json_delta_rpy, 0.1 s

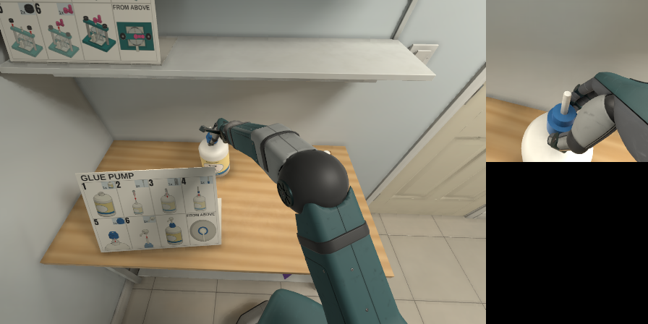R 446 660 193, -16 52 -84, 91 40 7, 40, tips 14 17 124, 21 72 126, 4 73 125. Base. Head 34 50. Camera 4 216 779, 53 36 -77, 56 -83 0

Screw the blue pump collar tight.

{"arm": {"position": {"x": 0.0, "y": -1.1, "z": -0.2}, "rotation": {"roll": 3.6, "pitch": 1.5, "yaw": -1.9}, "grip": 0.26}}
